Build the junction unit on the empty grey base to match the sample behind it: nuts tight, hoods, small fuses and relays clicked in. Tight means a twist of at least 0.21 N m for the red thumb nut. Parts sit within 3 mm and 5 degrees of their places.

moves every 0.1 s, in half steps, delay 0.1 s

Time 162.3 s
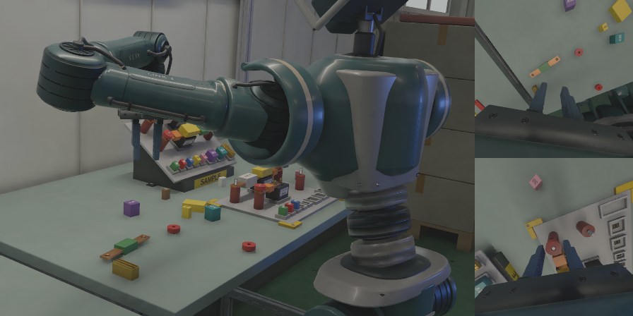C514 R538605657500600499582500442037e609536639 L459574529500600499595500530028e442527457

R500500500500390500500
R500500500500390500500
R500500500498390500500e498496500
R500500500498388500500
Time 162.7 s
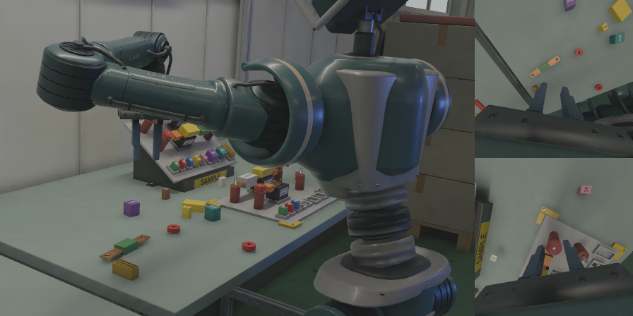C514 R538605657501600499595500530037e609536639 L459574529500600499595500530028e442527457

R500500500500388502500
R500500500500390502500
R500500500500414500500
R500500500500456500500
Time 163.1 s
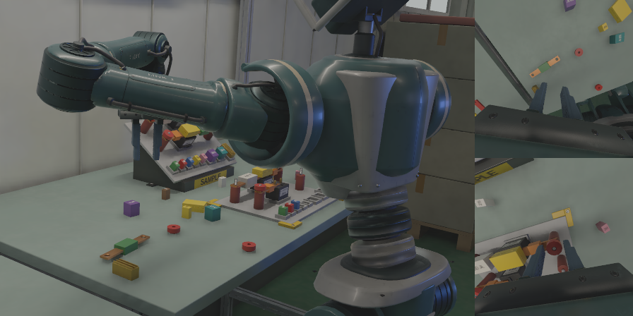C514 R538605657500600500549500587037e609537639 L459574529500600499595500530028e442527457

hold
hold
R500500500500500500463
hold
